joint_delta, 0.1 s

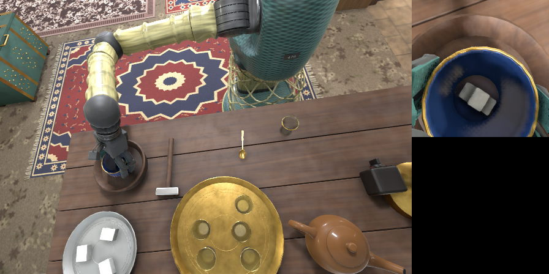R joints 139 99 61 117 69 96 56, 560 -687 864, 33 -29 -90, -66 -75 0, 94. Torso joints 412. Camera 770 -327 1492, -39 -7 -92, 10 99 -12

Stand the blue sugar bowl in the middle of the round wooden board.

R499504499496498496495490
